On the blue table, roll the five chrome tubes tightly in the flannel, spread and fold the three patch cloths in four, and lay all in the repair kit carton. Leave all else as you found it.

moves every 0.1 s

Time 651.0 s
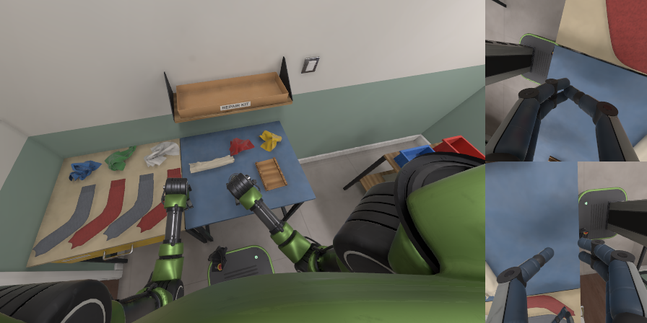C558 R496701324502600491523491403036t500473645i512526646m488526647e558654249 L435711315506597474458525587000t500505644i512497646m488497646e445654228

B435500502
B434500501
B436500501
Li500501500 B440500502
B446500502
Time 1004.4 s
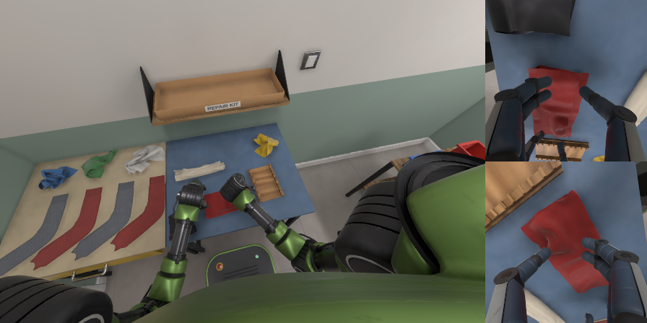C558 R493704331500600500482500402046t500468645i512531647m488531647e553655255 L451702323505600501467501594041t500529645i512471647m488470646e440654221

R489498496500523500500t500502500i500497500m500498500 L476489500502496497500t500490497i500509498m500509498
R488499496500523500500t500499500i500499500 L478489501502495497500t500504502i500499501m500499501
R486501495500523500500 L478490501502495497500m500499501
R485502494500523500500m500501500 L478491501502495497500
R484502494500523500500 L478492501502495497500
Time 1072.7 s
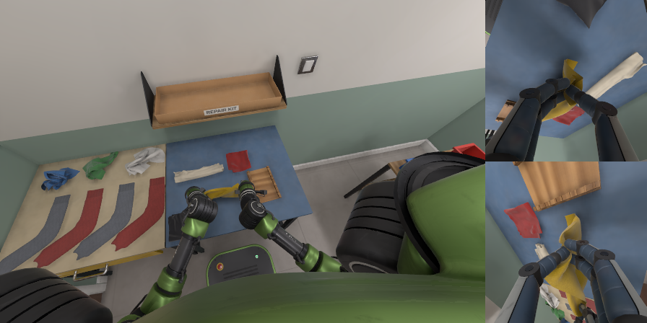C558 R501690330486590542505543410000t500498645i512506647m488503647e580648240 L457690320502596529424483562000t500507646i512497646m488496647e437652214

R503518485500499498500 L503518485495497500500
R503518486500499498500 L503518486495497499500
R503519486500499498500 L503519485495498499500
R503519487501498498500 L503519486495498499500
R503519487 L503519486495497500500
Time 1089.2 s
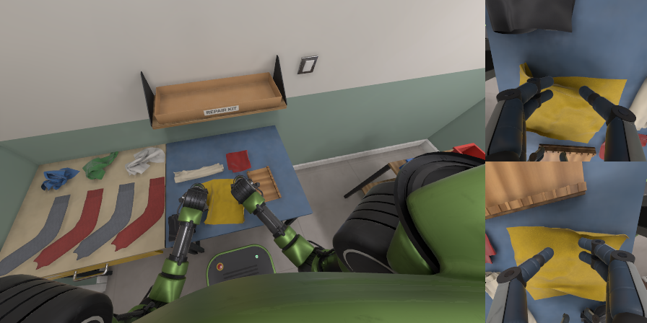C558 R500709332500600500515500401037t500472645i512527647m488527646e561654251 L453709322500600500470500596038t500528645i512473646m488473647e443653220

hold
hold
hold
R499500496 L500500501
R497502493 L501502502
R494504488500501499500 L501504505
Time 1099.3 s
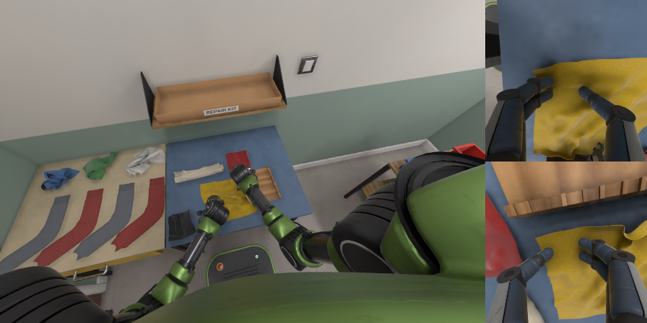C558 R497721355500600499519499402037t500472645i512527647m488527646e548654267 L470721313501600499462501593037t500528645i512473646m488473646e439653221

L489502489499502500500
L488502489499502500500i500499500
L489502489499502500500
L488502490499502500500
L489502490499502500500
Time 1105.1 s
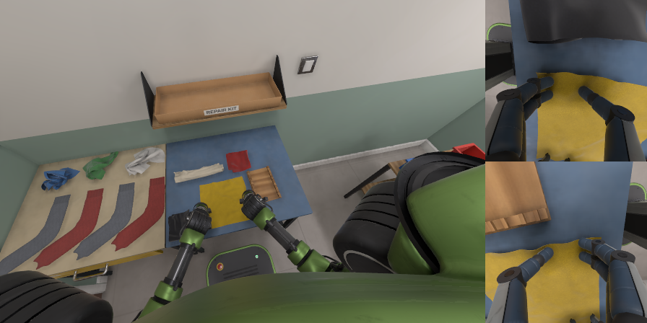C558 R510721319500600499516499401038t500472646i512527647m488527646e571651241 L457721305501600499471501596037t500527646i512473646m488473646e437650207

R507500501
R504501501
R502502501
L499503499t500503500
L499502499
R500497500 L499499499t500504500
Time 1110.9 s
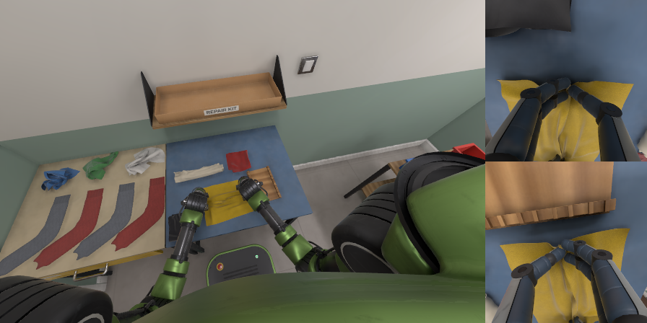C558 R505721337500600499524499403000t500491645i512502646m488503646e559654251 L452721322501600499473501596000t500512645i512498647m488497647e444654222

Lt500475487i500516490m500520489
Lt500473484i500518488m500522487
Li500518489
hold
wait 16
R500499499 L500500499
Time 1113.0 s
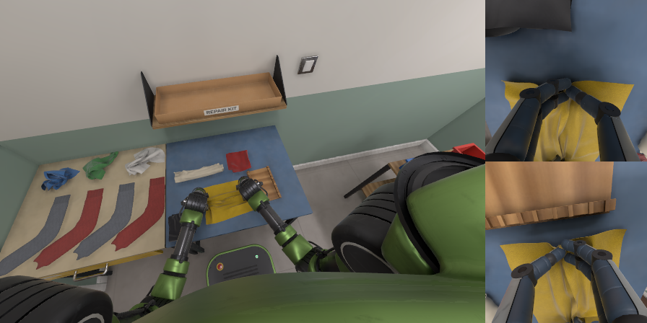C558 R505721337500600499524499403000t500491644i512502646m488503646e559654251 L452721322501600498473502596000t500508644i512499645m488499646e444654222

R500497499 L500498499
R500493499 L500494499t500476486
R500489499 L500490499
R500486499 L501486499
R499485499 L501484499
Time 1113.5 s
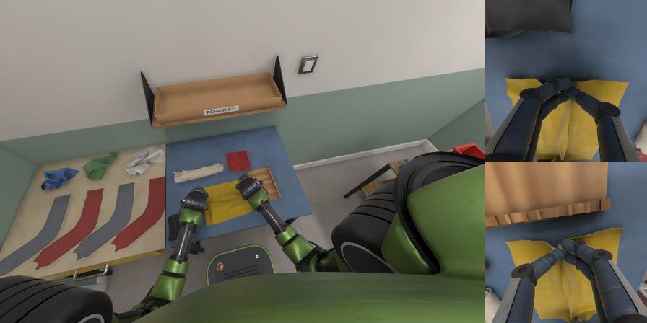C559 R503721333500600499523499403000t500491644i512502646m488503646e556657246 L450722318501600498474502597000t500508644i512499645m488499646e440657218

R499485499 L501484499
R499486499 L501486500
R500490499 L501491499
hold
L500498499
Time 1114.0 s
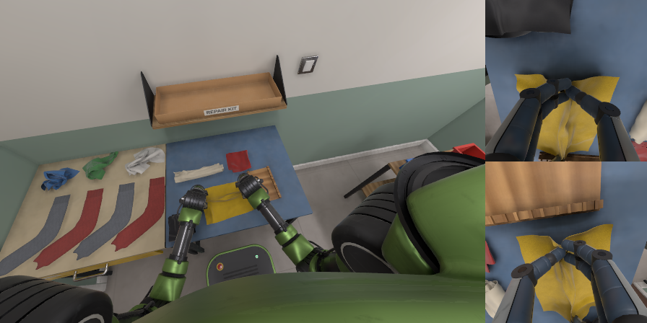C559 R502717333500600498523498403000t500491644i512502646m488503646e556657246 L450717318501600498474502597000t500508644i512499645m488499646e440657217

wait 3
R500497499 L501497499
R500493499501500500500 L501494499
R500489498 L501489499501500500500
R501486497501500500500 L501485498
R501483496501500500500 L501482497502500501500
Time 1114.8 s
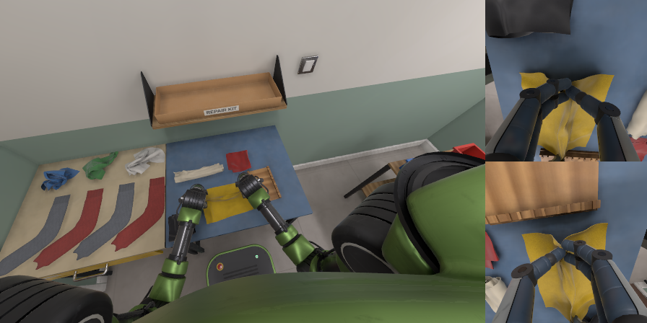C559 R502715333500600499523499403000t500491644i512502646m488503646e556657245 L450715318501600499474502597000t500508644i512499645m488499646e440657217

R501481496502501501500 L501481497
R501480495 L502481496
R501480495 L502480496501500500500
R501480494501501500500 L502480495501500500500
R502480493501501500500 L502480495502500500500
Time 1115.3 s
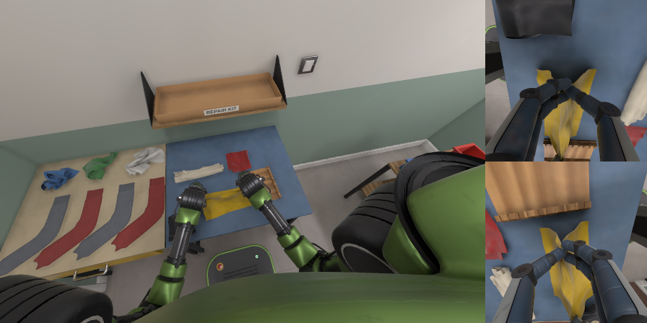C558 R505702335499600501523501403000t500491644i512502646m488503646e561653248 L453702321500600501473499596000t500508644i512499645m488499646e443653219

R502481492501501500500 L502481494
R503481491501501500500 L503481493
R503482490 L503482492
R503483489501501500500 L503483491501500501500
R503485487 L503486488
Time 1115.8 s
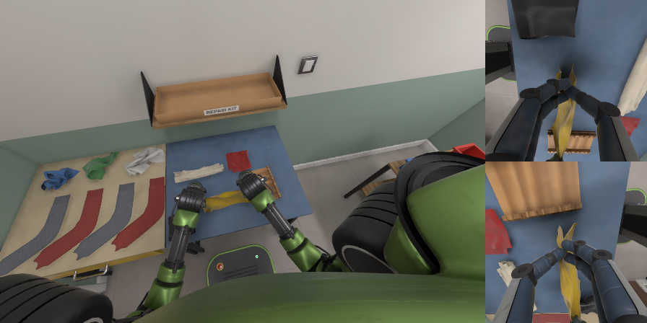C558 R506694331499600503521503402000t500491644i512502646m488503646e563653246 L454694318500600502473498596000t500508644i512499645m488499646e442653216

R504488484501501500500 L503488486
R504491483502500500500 L503491485501500500500
R504494483 L503493485
R503496485 L503496487501500500500
R503498489 L503497491
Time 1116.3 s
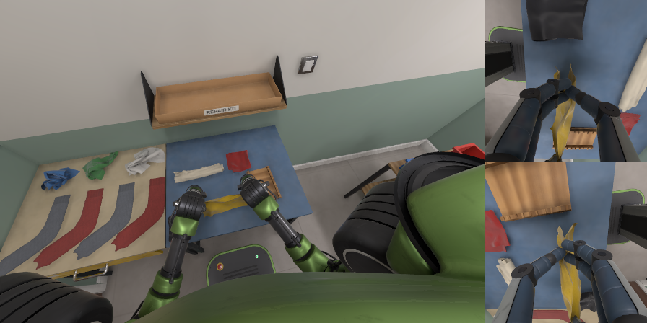C558 R508690326499600505521505402000t500491644i512502646m488503646e569651242 L455690313499600504473496596000t500508644i512499645m488499646e440652211

R501499493500500501500 L502499494501500500500
hold
L500500499
hold
hold
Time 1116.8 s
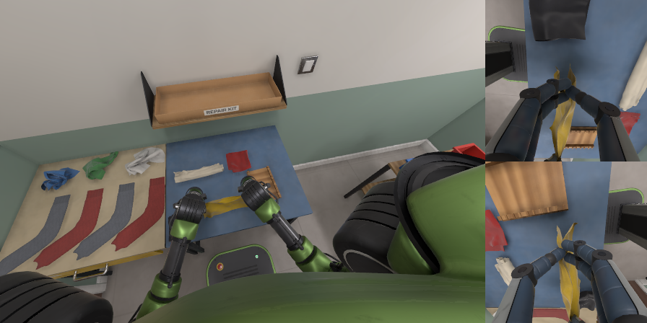C558 R508690323498600505521505402000t500491644i512502646m488503646e570651241 L456690311499600505473495596000t500508644i512499645m488499646e439651210

hold
hold
hold
hold
hold
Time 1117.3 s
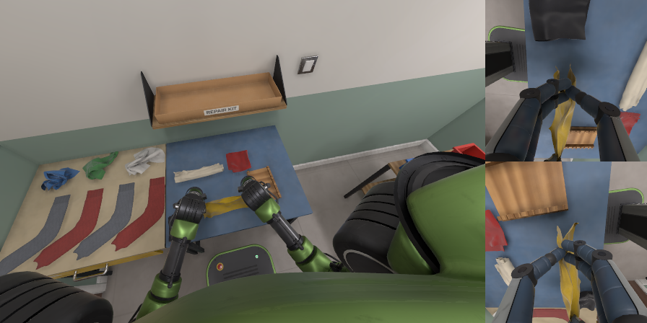C558 R508690323498600505521505402000t500491644i512502646m488503646e570651241 L456690311499600505473495596000t500508644i512499645m488499646e439651210

hold
hold
hold
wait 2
R500501500499500499500 L500501500498499500500
R500503501496501499500 L500503501496499499500
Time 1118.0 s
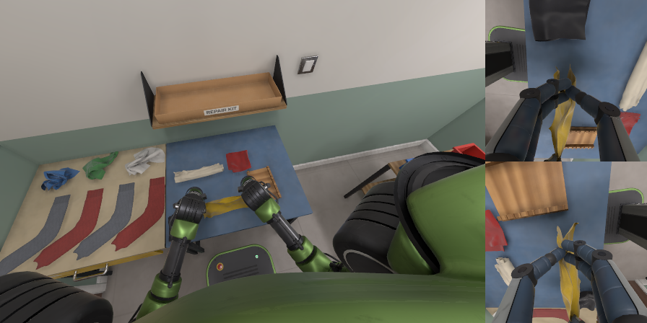C558 R508690323499600505521505402000t500491644i512502646m488503646e570651241 L456690311499600504473496596000t500508644i512499645m488499646e439651210

R500505503493501498500 L500505503493499499500
R499507505491501498500 L499507504491499498500
R499508506489501497500 L498508506488498498500
R498508508488501497500 L498508508487497497500
R497507512488501497500 L498507512489498497500
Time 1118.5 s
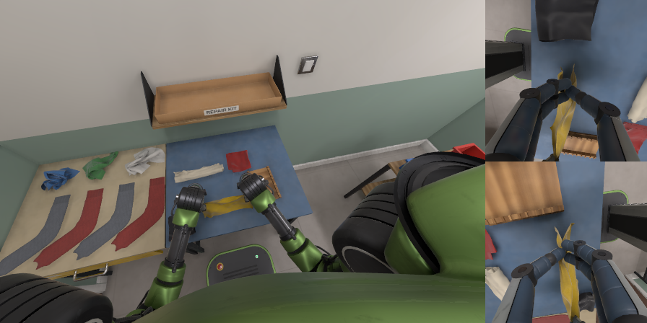C558 R508693325502600491519491402000t500491644i512502646m488503646e563653247 L455693313502599490470510595000t500508644i512499645m488499646e442653219

R497506515490500498500 L497506515491499498500
R496504517493500499500 L496505517493500499500
R496503517494500499500 L496504517494500499500
R496503517495500499500 L496503517495500499500
R496503518495500499500 L496503517495500499500
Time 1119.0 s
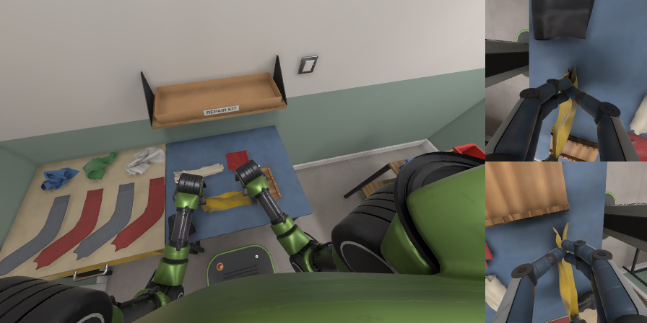C559 R504699328504598479518478404000t500491644i512502646m488503646e551658252 L451700316505598478471522593000t500508644i512499645m488499646e442658228

R496504518495500499500 L496504518495500499500
R496505518495500498500 L496505518495500499500
R496507517495500498500 L496506517495500499500
R497507516495500499500 L496507517495500499500
R497508516496500499500 L496508516495500499500
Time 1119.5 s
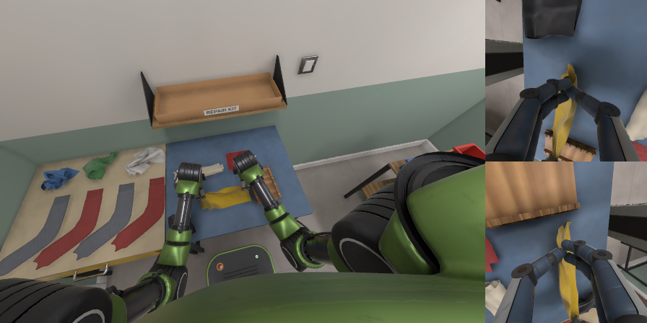C559 R502702336507595471517470406000t500491644i512502646m488503646e545658262 L450702324506595470471530591000t500508644i512499645m488499646e443658239

R496508515496500499500 L496509516495500499500
R496509515496500499500 L497509515495500499500
R496510515495500499500 L497510515496500499500
R497511515495500499500 L497511514496500499500
R497511514495500499500 L497511514496500499500
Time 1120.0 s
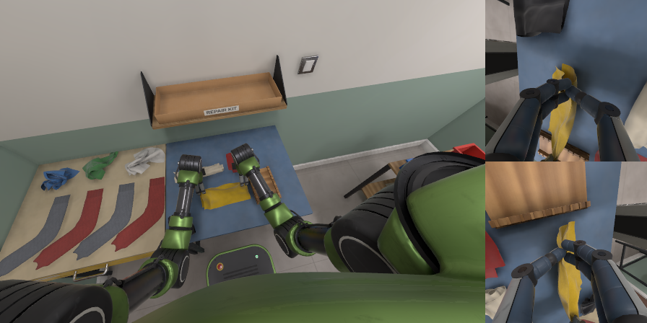C559 R500706343508593464517463409000t500491644i512502646m488503646e540656271 L448707331508593463472537588000t500508644i512499645m488499646e443656250

R497512513496500499500 L497512513495500499500
R497512513496500499500 L497513512495500499500
R497513512496500499500 L497513512496500499500
R498514511496500499500 L498514512496500499500
R498515510496500499500 L498514510497500499500
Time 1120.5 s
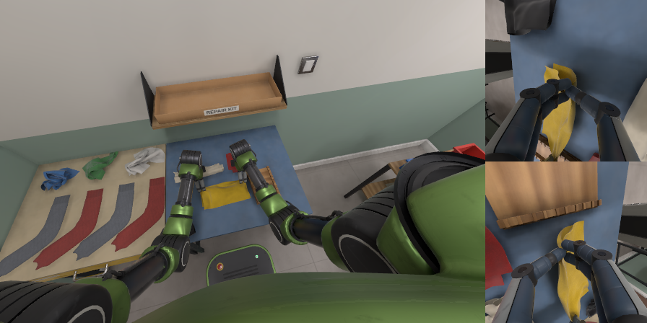C559 R499712348510590457516456412000t500491644i512502646m488503646e537654280 L447713336509589456472544585000t500508644i512499645m488499646e443653259

R498515510 L498515510497500499500
R498515509498500499500 L498515509498500499500
R498515508498500500500 L498516508498500499500
R498515507498500500500 L498515507498500500500
R499514506498501500500 L498514506498500500500
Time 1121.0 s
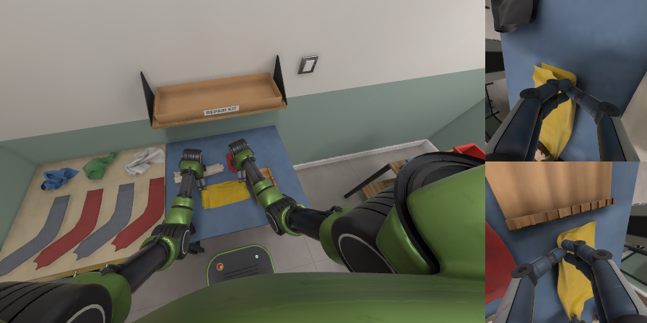C559 R498719352511588453516452414000t500491644i512502646m488503646e534651286 L446720340511587452473549583000t500508644i512499645m488499646e443650267

R499512504 L499511505
R499509503499500500500 L499509502
L500505501500500500500
R500501500
hold
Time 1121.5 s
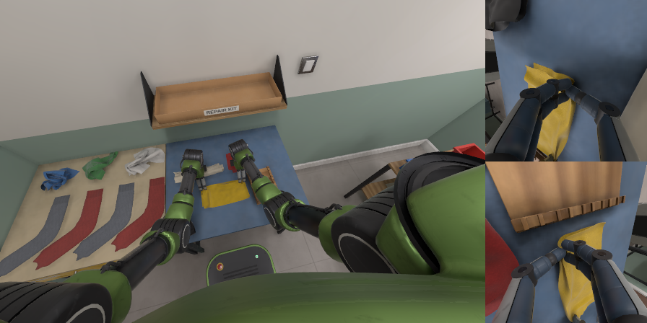C559 R498723354511587451516450415000t500491644i512502646m488503646e532650289 L446723342511587451473550582000t500508644i512499645m488499646e443649270

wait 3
Rt500523487i500484491m500482490 L500499499t500479488i500514492m500517490
Rt500510494i500497496m500496495 L500498499t500492495i500501497m500503496
Rt500494500i500513500m500511500 Lt500508500i500486501m500487500
Rt500488502i500516501m500517501 Lt500513502i500483502m500485501
Rt500485503i500519502m500518502 Lt500516503i500481502m500480502
